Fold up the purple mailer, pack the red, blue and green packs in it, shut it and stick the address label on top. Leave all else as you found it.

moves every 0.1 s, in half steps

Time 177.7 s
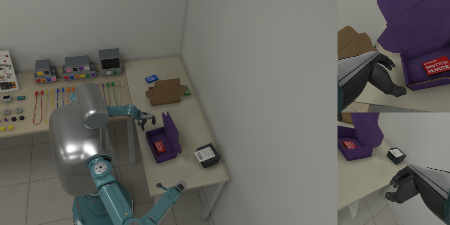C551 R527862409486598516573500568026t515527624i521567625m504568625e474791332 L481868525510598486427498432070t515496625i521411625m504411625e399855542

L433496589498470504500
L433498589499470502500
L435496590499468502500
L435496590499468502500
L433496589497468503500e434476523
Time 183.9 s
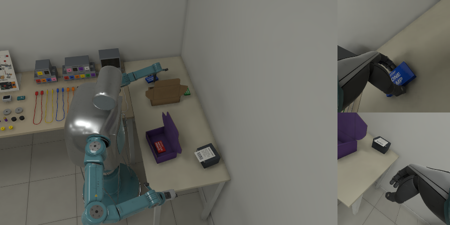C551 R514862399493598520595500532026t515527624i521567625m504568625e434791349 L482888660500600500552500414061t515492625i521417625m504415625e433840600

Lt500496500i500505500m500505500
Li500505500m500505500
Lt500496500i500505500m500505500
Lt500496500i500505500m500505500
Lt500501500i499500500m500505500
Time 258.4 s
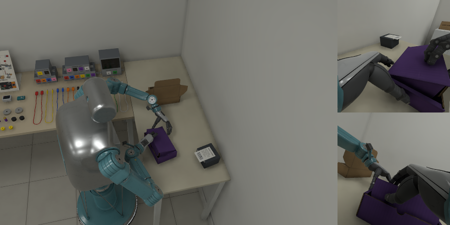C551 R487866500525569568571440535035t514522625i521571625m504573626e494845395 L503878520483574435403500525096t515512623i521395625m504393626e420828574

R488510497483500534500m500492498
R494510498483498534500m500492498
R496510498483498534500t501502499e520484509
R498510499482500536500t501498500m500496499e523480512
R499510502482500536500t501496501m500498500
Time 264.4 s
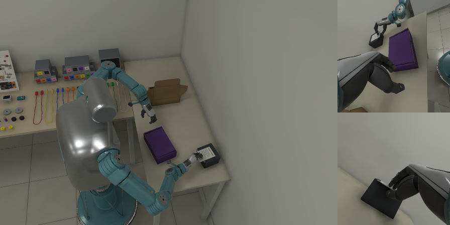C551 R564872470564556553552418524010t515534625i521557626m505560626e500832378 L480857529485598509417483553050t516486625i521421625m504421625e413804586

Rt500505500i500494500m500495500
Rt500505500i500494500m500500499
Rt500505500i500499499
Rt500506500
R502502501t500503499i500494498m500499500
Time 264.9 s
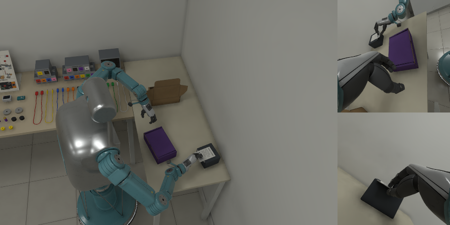C551 R563872470564556553552418524005t515538625i521556626m504559625e500832378 L480857529485598509417483553050t516486625i521421625m504421625e413804586

Rt500506498i500490498m500497500
Rt501507497i499488497m500496499
Rt500508497i499491497
hold
Rt501509497
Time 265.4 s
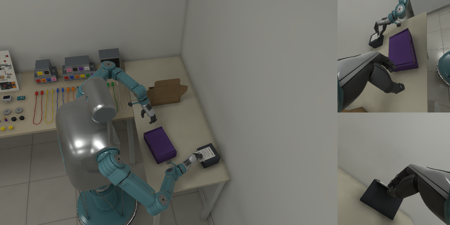C551 R564872470564556553552418524002t515538624i522553626m504557625e500832378 L480857529485598509417483553050t516486625i521421625m504421625e413804586

Rt501510497i499491497
Rm500498499
Rt501510497i499490496
hold
hold
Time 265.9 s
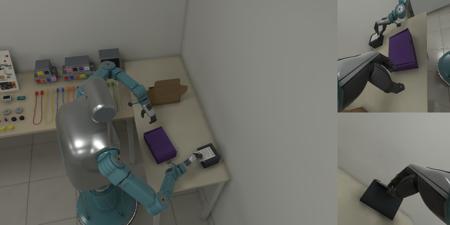C551 R564872470564555553552418524001t516539624i522553626m504557625e500832378 L480857529485598509417483553050t516486625i521421625m504421625e413804586

hold
hold
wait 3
R498500499
R494492498
R487482494
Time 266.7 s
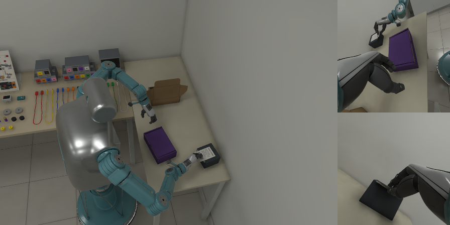C551 R564871470564556553552418524000t516541624i522553626m504556624e500831377 L480857530485598509417483553050t516486625i521421625m504421625e413804586

R480472491t500507498i498489496
R472464488
R474458489t501503499i499494498e500472470
R475452487t501504498
R479446489
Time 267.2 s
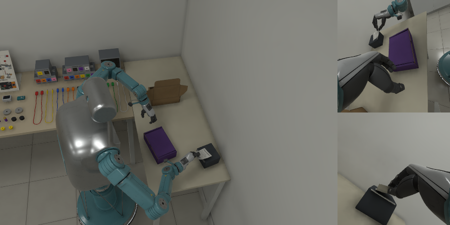C551 R558862467564556553552418524000t515540624i521550625m504556624e500826370 L480857530485598509417483553050t516486625i521421625m504421625e413804586

R482438492t502505498
R485430494
R489442495500498500500
R494470498
hold
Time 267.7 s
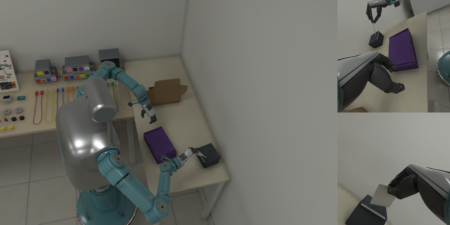C551 R554848465563556553552418525000t515540624i521550625m504556624e500820365 L480857529485598509417483553050t516486625i521421625m504421625e413804586

hold
hold
hold
R480488511485492515500
R459478524470484528500e521446492
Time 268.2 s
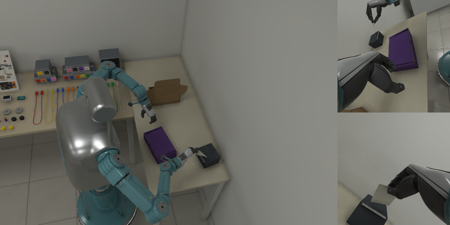C551 R553847466560560552555421528000t515540624i521550625m504556624e500818364 L480857529485598509417483553050t516486625i521421625m504421625e413804586

R445470531463478536500
R445474531463476536500t502507498m500498499
R445474531464476539500t502508498i499494498
R448476530464476539500m500497499
R448478530462476538500
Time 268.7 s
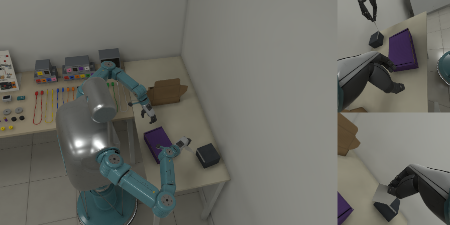C551 R538841473527589536565455561000t515540624i521550626m504555624e508802367 L480857529485598509417483553050t516486625i521421625m504421625e413804586

R453484528462476538500t502509497i499493497
R458486527462476538500
R460488526464476539500e530444566
R461492525470476535500
R463496521481474529500
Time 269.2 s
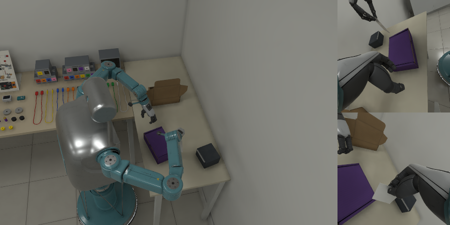C551 R526838479492599507557499582000t515540624i521550625m504555624e516788382 L480857530485598509417483553050t516486625i521421625m504421625e413804586

R462500516505468518500 L500500500
R464502513527464507500
R468508508540462502500
R471510507543462501500
R475514507544462504500
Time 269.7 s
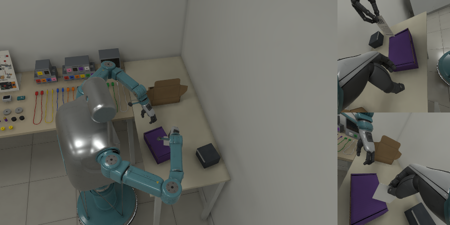C551 R517839483481596520532487594000t515540624i521550625m504555624e514795377 L480857529485598509417483553050t516486625i521421625m504421625e413804586

R480516506544464504500
R482520505543464501500
R484520506544464499500
R484520506543462501500
R487522505543462501500m500497498
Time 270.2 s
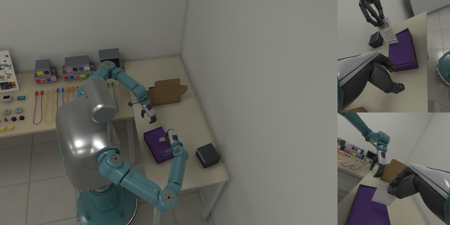C551 R511843486466581548499449586000t515540624i521550625m504555624e509813375 L480857530485599509417483553050t516486625i521421625m504421625e413804586

R486522507543462501500
R486522507546462500500
R485520509546462500500
R486520507541466500500e479566569
R489512504526478500500e485544550
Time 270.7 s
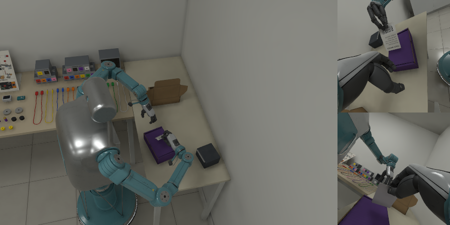C551 R507847488447559561476420555000t515540624i521550625m504554623e503833388 L480857530485598509417483553050t516486625i521421625m504421625e413804586

hold
hold
hold
hold
R490514509502500501500
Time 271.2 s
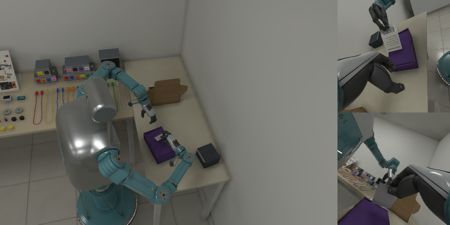C551 R506848488445556562474418551000t515540624i521550625m504554623e502836391 L480857530485598509417483553050t516486625i521421625m504421625e413804586

R479526517504500502500
R477534518506500502500
R484532511506500502500e476532520
R497534497507500505500
R506536485507500505500
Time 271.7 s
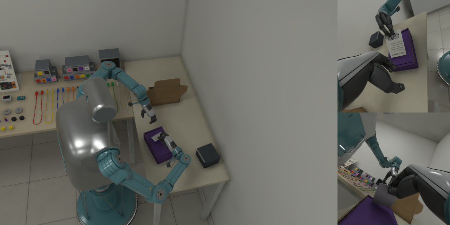C551 R502856491443552564476415547000t515540624i521550625m504554623e497842395 L480857530485598509417483553050t516486625i521421625m504421625e413804586

R512536481506500502500
R513536484 L502502494
R515536487502500501500 L519510462
R516536489 L535520430
R514534493 L542526418
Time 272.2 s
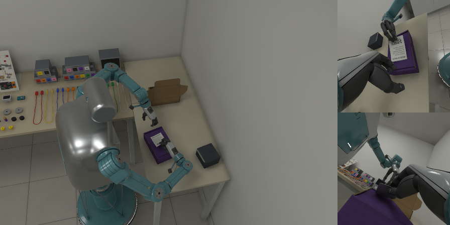C551 R506865487442548566477413544000t515540624i521550625m504554623e495844398 L484859522485598509417483553050t516486625i521421625m504421625e421807583

R511528496 L539528425
R505516498 L531532439
L524536454
L514534473
L506528492e506508492
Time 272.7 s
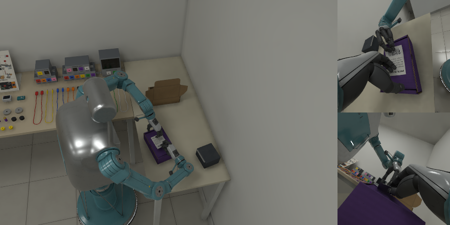C551 R507869486442549566477413544000t515540624i521550625m504554623e496844401 L491868508485598509417482553050t516486625i521421625m504421625e433814574

L500524500
L499520502
Lm499499500
L497512503
L497512503
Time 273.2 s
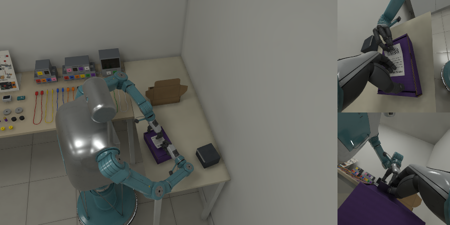C551 R507869486442549566477413544000t515540624i521551626m504553622e496844401 L492870508487599508417484553048t516486625i521422625m504422625e433815574

Li500497501m500497501
hold
Rt501504499i500496499m500499500
Rt501500500i500499500m500500501 Li500496500m500496501
Rt500499500i500501500m500501500
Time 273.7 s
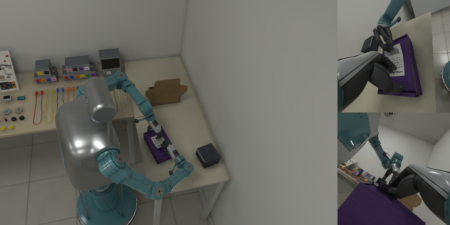C551 R507869486442549566477413544000t515540624i521551626m504553623e496844401 L492870508487599508417485553048t516486625i521423625m504422625e433815574

Rt500498500i500502500m500502500 Li501495500
Rt500498500i500506501m500503500 Lm500496502
Rt500498500i500504500m500504500 Lm500496502
Rt501492499i500516499m500510501
Rt501490500i500515500m500510502 Li500495501
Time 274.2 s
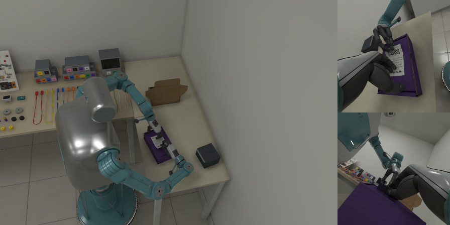C551 R507869486442549566477413544007t514534624i520554627m504558623e495844401 L492870508487599508417485553049t516486625i521422625m504422625e433815574

Rt501490499i500507498m500507502 Lm500495502
Rt501492500i501505500
Rt501493500
hold
Rt501494501
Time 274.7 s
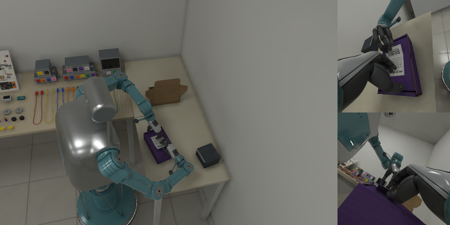C551 R507868487442548566477413544021t515529623i521565626m504565625e496844401 L491870508487599508417485553049t516486625i521421626m504421625e433815574

Rt501493501 Li500495501m500495502
hold
hold
R505502493t501494501 Li500494500
R508496486
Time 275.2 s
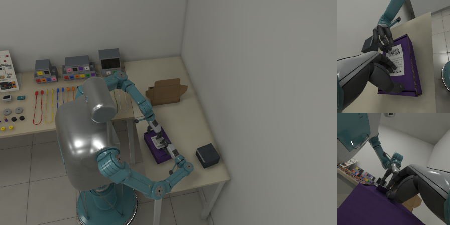C551 R507868486443549566477413544023t515527624i521565626m504565625e496844401 L491870508487599508417485553049t516486625i521421626m504421626e433815574

R513492480t501494502
R516490472 Lm500496501
R521492466t501498501e501498483 Li500498499
R520496465t500504500 Lm500498501
R520494465t499506499 Li500499499
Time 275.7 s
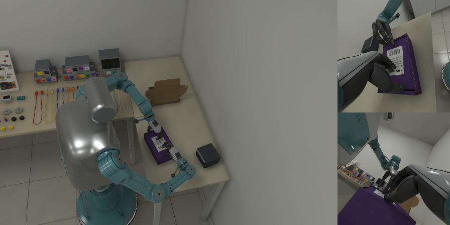C551 R510866480443549566477413544028t516522625i521565626m504565625e496844397 L492870507488599508417485553052t516486625i521418625m504418625e433815574

R521490461 Lm499499502
R522484459 Li500501500
R524480456 Li500503501m499499502
R520480465t500501500 Lm499500502
R510490482 Li500503500
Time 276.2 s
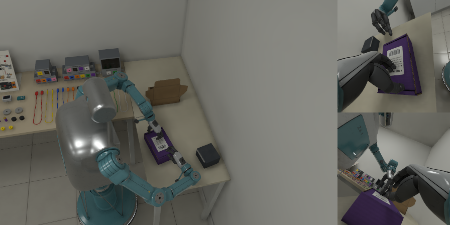C551 R516862469443549566477413544023t515527625i521565626m504565625e497841391 L492870507488599508417485553051t516486625i521419626m504419625e433815574

hold
Lm499500501
hold
Lm499501501
hold
R501500503
R503500503
Lm500502501
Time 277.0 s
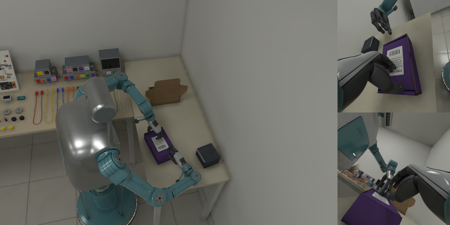C551 R517861468443549566477413544022t515528625i521565626m504565625e497841391 L492870507488599508417485554050t516486625i521421625m504419625e433815574

hold
hold
R501520498
R503540497
R503546499
R501540503
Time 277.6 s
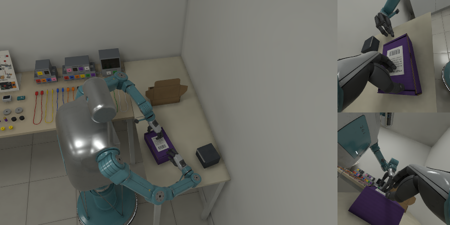C551 R517867468442548566477413544022t515528625i521565626m504565625e497842395 L492870507488599508417485553050t516486625i521421625m504420625e433815574

R497534507 Lm499502501
R494528513 L496512505
R496516509 L502508496
L509506484502500505500
L515504471
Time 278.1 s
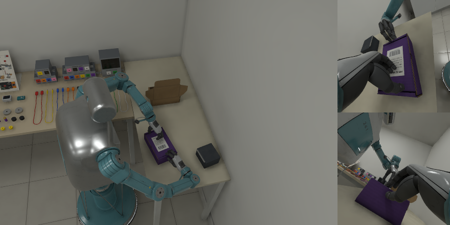C551 R516873470442548566477413544022t515528625i521565626m504565625e497843399 L492870506487599509417484553048t516486625i521422625m503423625e435815572

L519504460
L521504457i500497501m501496502
L521504457m501495502
L521504457m501494502
L522504455i500496501m501493501
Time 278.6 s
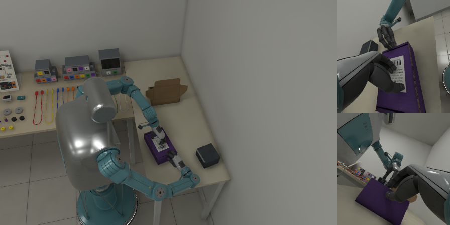C551 R516873470442549566477413544022t515528625i521565626m504565625e497843399 L498870496486599509417483553047t516486625i521422625m504425626e444817564

L522506455i500496500m501493500
L519506460m500492500
L511506474
Lm500494501
Li500497500m500495501
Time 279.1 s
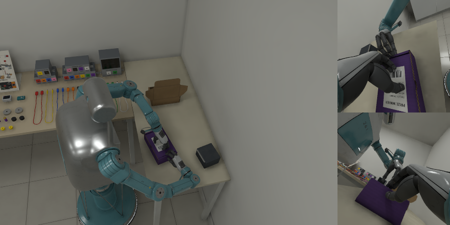C551 R516873470443549566477413544022t515528625i521565626m504565625e497843399 L502870488486599509417483553050t516485625i521421625m504420625e449817557

hold
hold
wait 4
R511478481t500495500i500506500m500505501 L498486506t499506499i501491500m500489501
R520452463t500489500i500511500m500511501e507482453 L494468513t499512500i501484500m500482501
R525430452t500485500i500516500m500515500e509474439 L485458529t500514500i500485500m500484500e489470530
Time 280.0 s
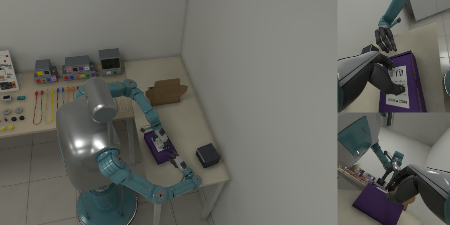C551 R519867465443549566477413544036t515522625i521572626m504572626e498841394 L501866489486599509417483553070t515493625i522409626m504407626e449816559

R523418451500500500500t500482500i500517500m500516500e508472440 L474460550i500493500m500494499
R526408450t500485500i500514500m500515500e508468442 L465460570m500501499
R524410454 L459460580i500502500
R515442470 L455460583
R506478487 L456460586
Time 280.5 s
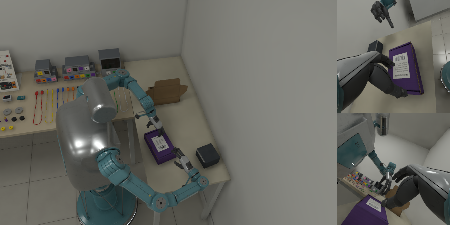C551 R524848454443549566477414545070t515504625i521589626m504589626e500834381 L491855508486599509417483553080t515500625i521406625m504405625e437809574

L458458586
L456458586
L454460585
L459462580
L475476552
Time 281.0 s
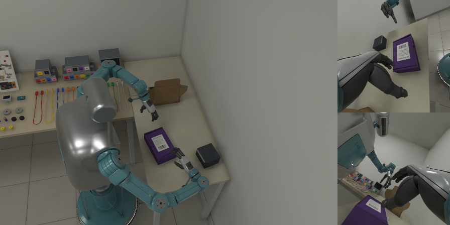C551 R524848454443549566477413544070t515504625i521589626m504590626e500834381 L480845530486599509417483553080t515500625i521406625m504405625e416801586

hold
L500500500
hold
hold
hold
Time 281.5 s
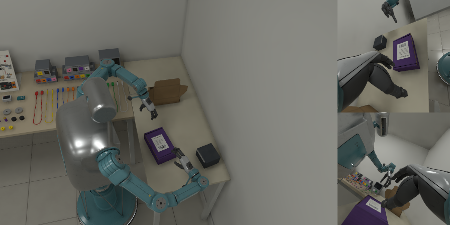C551 R524848454443549566477413544070t515504625i521589626m504590626e500834381 L480845531485598509417483553080t515500625i521406625m504405625e414800587

hold
hold
hold
hold
hold
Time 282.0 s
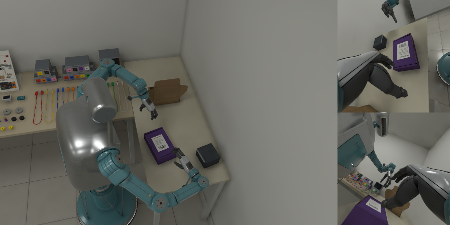C551 R524848454443549566477413544070t515504625i521589626m504590626e500834381 L480845530485598509417483553080t515500625i521406625m504405625e414801587

done
